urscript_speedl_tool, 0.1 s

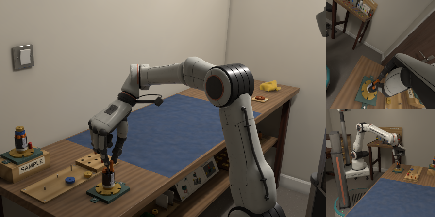R -155 576 1135, -3 100 -3, -71 -4 -71, 0, tips 21 52 176, 23 80 178, 9 62 94, -14 59 84, -31 58 76. Base. Camera 703, 1 33 95, 100 -3 0

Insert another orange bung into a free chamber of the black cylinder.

speedl(in_tool([0.000, 0.000, 0.000, 0.00, 0.00, 0.00]), a=5)
rq_move(254)
set_thumb([0.000, 0.000, 0.000])
set_index([0.000, 0.000, 0.000])
set_middle([0.000, 0.000, 0.000])
set_ring([0.000, 0.000, 0.000])
set_little([0.000, 0.000, 0.000])
set_base([0.000, 0.000, 0.00])
